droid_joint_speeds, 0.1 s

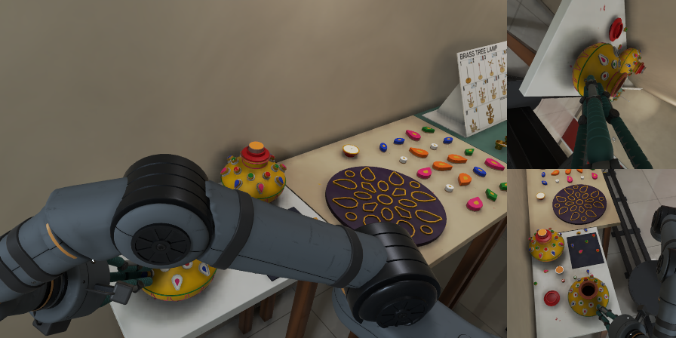R joints -7 -55 59 67 -70 108 -44, 520 237 858, 29 -68 -67, 93 4 36, 14. Torso joints 667. Base. Camera 69 353 1426, 64 -49 -59, -56 -82 7

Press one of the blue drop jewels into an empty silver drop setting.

[0.09, -0.06, 0.04, 0.04, 0.04, -0.11, 0.08, 1.00, 0.000, 0.000, 0.000, 0.00]
